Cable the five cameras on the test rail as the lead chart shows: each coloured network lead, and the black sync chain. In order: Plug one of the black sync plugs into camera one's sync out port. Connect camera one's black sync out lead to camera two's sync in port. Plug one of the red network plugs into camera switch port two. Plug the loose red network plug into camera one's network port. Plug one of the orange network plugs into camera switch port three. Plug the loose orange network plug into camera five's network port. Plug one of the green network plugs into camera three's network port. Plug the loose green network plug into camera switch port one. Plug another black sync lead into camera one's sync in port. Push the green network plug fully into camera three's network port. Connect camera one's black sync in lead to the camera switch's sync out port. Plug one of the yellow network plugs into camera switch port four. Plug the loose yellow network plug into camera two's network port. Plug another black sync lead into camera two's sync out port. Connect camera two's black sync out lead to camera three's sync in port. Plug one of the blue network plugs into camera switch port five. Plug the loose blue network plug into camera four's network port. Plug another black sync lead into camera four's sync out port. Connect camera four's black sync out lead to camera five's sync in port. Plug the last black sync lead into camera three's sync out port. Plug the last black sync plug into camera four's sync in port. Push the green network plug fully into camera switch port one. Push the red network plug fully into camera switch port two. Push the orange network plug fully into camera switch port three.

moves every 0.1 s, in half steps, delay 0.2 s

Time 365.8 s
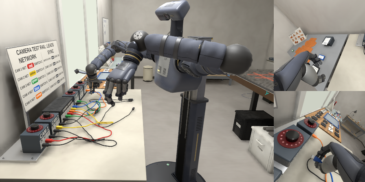C519 R419617603492600500500500600010t515535624i523560625m506559625r490543556l478542551e465536636 L482560413494600504557500582034t515478624i523429625m506429625r490460566l478461559e574523401

R475516500
R485508501
R496502500
hold
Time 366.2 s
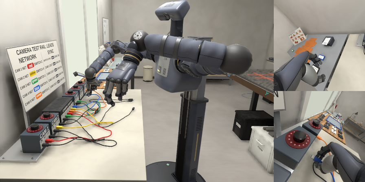C519 R414622603486599503497496600010t515535624i523560625m506559625r490543556l478542551e463538633 L482560413494600504557500582034t515478624i523429625m506429625r490460566l478461559e574523401

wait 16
Rt500514495m500494498
hold
hold
hold
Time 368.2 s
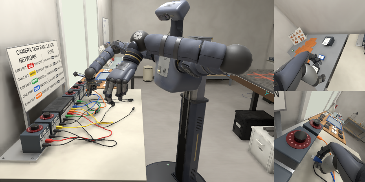C519 R413622603486599503497497600010t515535624i523560625m506559625r490543556l478542551e462538633 L482560413494600504557500582034t515478624i523429625m506429625r490460566l478461559e574523401

hold
hold
hold
hold
hold
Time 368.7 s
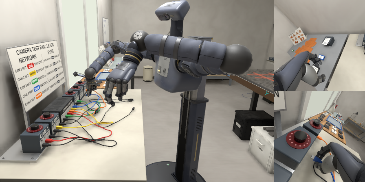C519 R413622603486599503497497600010t515535624i523560625m507559625r490543556l478542551e462538633 L482560413494600504557500582034t515478624i523429625m506429625r490460566l478461559e574523401

Rt501513495i499492497
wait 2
Rt501516495i499492497m499494497
R497500499499502498500t501518494i499491497m499493497
R490502499499504498500
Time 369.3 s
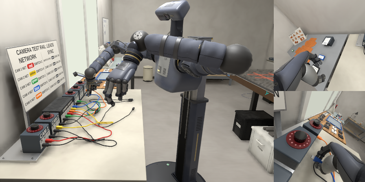C519 R413622603486599503497497600010t515534624i523559625m507559625r490543556l478542551e462538633 L482560413494600504557500582034t515478624i523429625m506429625r490460566l478461559e574523401

R484504500499504498500t502518494i498491497
R480504502
R480502502
R484502500t502516495i499491497
